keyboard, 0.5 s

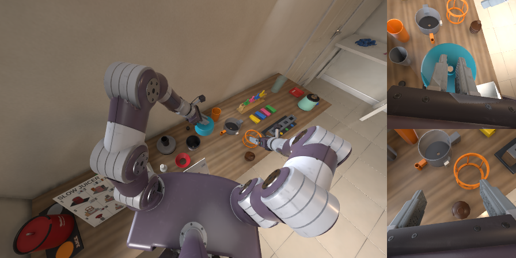R 406 698 382, -5 77 64, 100 0 8, 94. L 65 568 422, 65 75 15, 21 1 -98, 18. Base. Camera 952, 0 84 54, 100 0 0

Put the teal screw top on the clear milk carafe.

R> a1 L> a116 r2 w12 q19 x18
